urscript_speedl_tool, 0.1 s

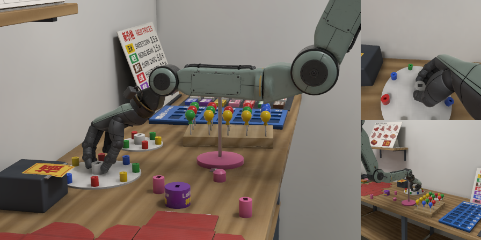R -203 447 1383, -26 91 -31, -78 0 63, 23, tips 20 36 148, 31 78 149, 8 78 148, -13 50 71. Base. Camera 1324, 0 24 97, 100 2 0

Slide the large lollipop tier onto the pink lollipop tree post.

speedl(in_tool([0.000, 0.000, 0.000, 0.00, 0.00, 0.00]), a=5)
rq_move(236)
set_thumb([-0.010, -0.010, 0.010])
set_index([-0.005, 0.009, 0.000])
set_middle([0.001, 0.010, 0.010])
set_ring([0.000, 0.000, 0.000])
set_base([0.000, 0.000, 0.00])
